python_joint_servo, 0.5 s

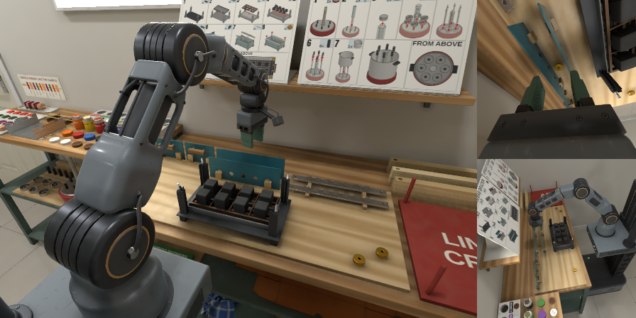R joints 6 37 80 0 63 99, 591 -59 176, 0 0 -100, -96 27 0, 46. Torso joints 534. Base. Camera -120 -298 560, 79 32 -52, 36 -93 -3
arm.servo_j([0.110, 0.653, 1.389, -0.003, 1.102, 1.731])
arm.gripper.move(0.046)
torso.move(0.534)
base.move(0.000, 0.000, 0.000)

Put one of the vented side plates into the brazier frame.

arm.servo_j([0.058, 0.815, 1.194, 0.000, 1.130, 1.509])
